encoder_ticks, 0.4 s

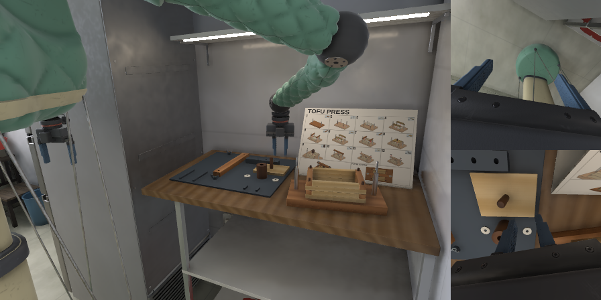R joints 48 61 -73 86 71 -69 24, 733 -534 905, 0 0 -100, 3 -100 0, 32. L joints 24 61 -70 140 41 -86 74, 366 228 965, 0 0 -100, 0 -100 0, 110. Torso joints 945. Base. Camera -425 -631 1265, 92 27 -28, 26 -96 -5
2597,2745,1219,3029,2860,1265,2319,32,2324,2746,1250,3636,2515,1068,2893,110,945,0,0,2048

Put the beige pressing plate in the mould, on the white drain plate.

2621,2694,1202,3000,2847,1256,2336,32,2324,2746,1249,3637,2514,1067,2894,110,945,0,0,2048
